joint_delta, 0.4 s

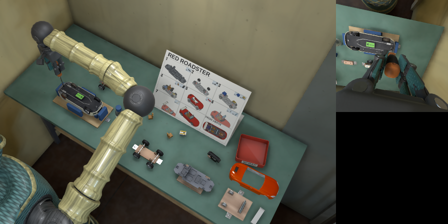R joints 110 9 92 94 110 92 -83, 632 209 1002, 1 3 -100, 20 98 3, 28. Torso joints 458. Camera -39 -687 2355, 45 22 -87, 47 -88 1

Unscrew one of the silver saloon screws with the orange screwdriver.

R521500487498515491710491
